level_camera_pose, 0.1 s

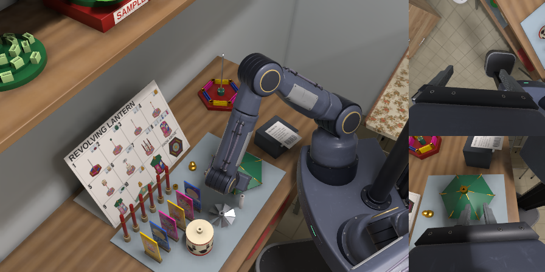R 127 1148 820, 32 74 59, 88 1 -48, 29. L 199 884 220, 0 100 0, -15 0 99, 110. Base. Camera 1257, 1 76 65, 100 -1 0
R532787455532574559588501452029 L550721305500600500485500599110 B500500500

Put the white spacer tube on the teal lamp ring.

R534788444532574559588500452029
